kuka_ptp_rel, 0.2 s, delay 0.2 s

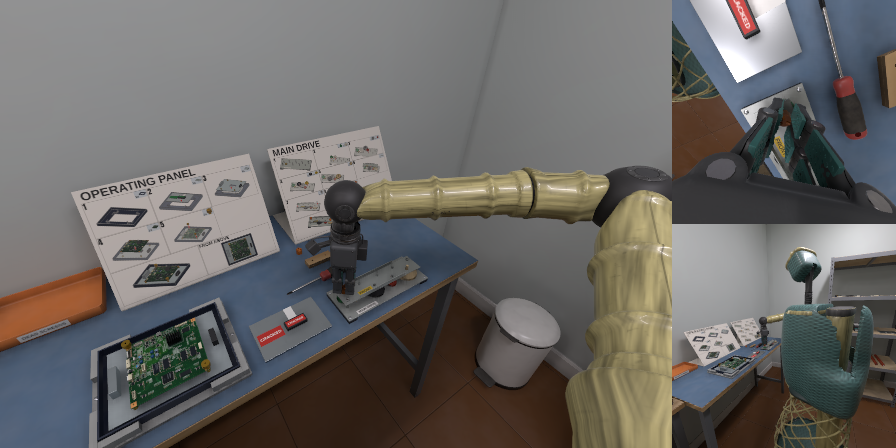R joints 102 57 77 124 94 84 3, 608 -219 65, 0 0 -100, 89 -46 0, 14. Torso joints 592. Base. Head -20 35. Camera 133 -30 607, 77 -27 -58, -33 -94 0

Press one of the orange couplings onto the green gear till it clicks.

PTP_REL {A1 0.07, A2 0.04, A3 0.01, A4 0.16, A5 0.03, A6 0.03, A7 0.11}
GRIP(0.0)
